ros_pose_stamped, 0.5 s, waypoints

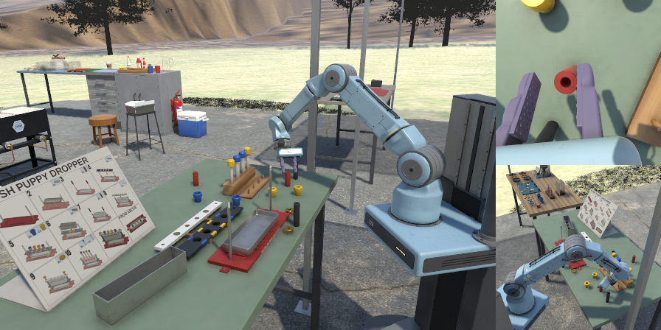R 400 -364 70, 5 57 -82, 100 -9 0, 37. Camera 799 1012 596, -17 -93 -33, -98 19 -2
pose: {position: {x: 0.3997, y: -0.3642, z: 0.0699}, orientation: {x: -0.705, y: -0.644, z: -0.221, w: 0.202}}
gripper: {position: 0.0370}

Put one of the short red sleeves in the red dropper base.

pose: {position: {x: 0.3982, y: -0.3639, z: 0.0427}, orientation: {x: -0.704, y: -0.642, z: -0.222, w: 0.206}}
